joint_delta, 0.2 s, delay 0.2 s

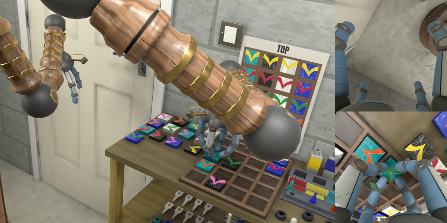R joints 59 57 -97 100 56 -89 37, 634 -277 842, 0 0 -100, 99 13 0, 32, tips 0 -25 178, 27 0 179, 0 26 178, -27 0 179. L joints -40 24 79 113 -26 -116 41, 519 434 854, 0 0 -100, 0 -100 0, 195, tips 0 110 179, 110 0 179, 0 -110 179, -110 0 179. Torso joints 422. Base. Camera -280 -710 1461, 73 52 -44, 61 -78 10

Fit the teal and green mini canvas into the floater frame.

R500498499497498502499485t500506497i489500495m500490495r512500495 B500500500
